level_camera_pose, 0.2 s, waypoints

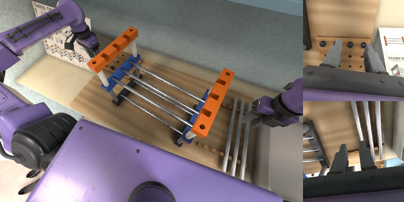R 374 440 131, -2 100 -2, 87 1 -49, 27. L -291 459 479, 0 100 0, -83 0 55, 49. Base. Head 20 64. Camera 633, 0 90 44, 100 0 0
R594610283498600498587501451027 L427615370500600500417500555049 B500500500 E500500

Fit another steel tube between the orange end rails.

R606635280499600498588500452027
